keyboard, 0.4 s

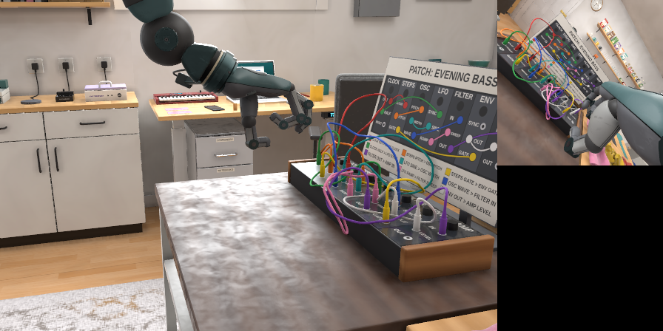R 56 180 753, 35 94 -6, 91 -32 25, 27, tips 16 18 106, 16 76 107, 7 43 75. Camera 1188, 0 28 96, 100 1 0

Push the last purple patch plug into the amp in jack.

> a41 f4 w2 i10 e9 j6
